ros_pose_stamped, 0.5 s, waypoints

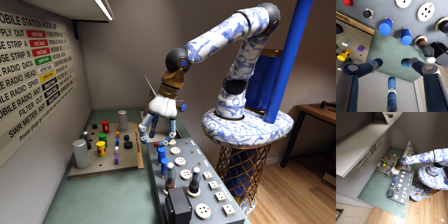R 571 141 199, 31 -2 -95, 30 95 8, 45, tips 0 -30 147, 26 15 147, -27 15 146. Base. Camera 756 566 497, -45 -80 -40, -88 48 3
pose: {position: {x: 0.5711, y: 0.1408, z: 0.1986}, orientation: {x: 0.158, y: 0.974, z: 0.014, w: 0.159}}
gripper: {position: 0.0448}
thumb: {thumb_x: 0.0000, thumb_y: -0.0304, thumb_z: 0.1468}
index: {index_x: 0.0260, index_y: 0.0153, index_z: 0.1467}
middle: {middle_x: -0.0266, middle_y: 0.0150, middle_z: 0.1464}
base: {forward: 0.0000, left: 0.0000, turn_left: 0.000}

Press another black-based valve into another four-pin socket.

pose: {position: {x: 0.6755, y: -0.0340, z: 0.1694}, orientation: {x: 0.190, y: 0.966, z: 0.033, w: 0.172}}
gripper: {position: 0.0449}
thumb: {thumb_x: 0.0000, thumb_y: -0.0304, thumb_z: 0.1463}
index: {index_x: 0.0259, index_y: 0.0152, index_z: 0.1468}
middle: {middle_x: -0.0259, middle_y: 0.0147, middle_z: 0.1464}
base: {forward: 0.0001, left: -0.0001, turn_left: 0.000}
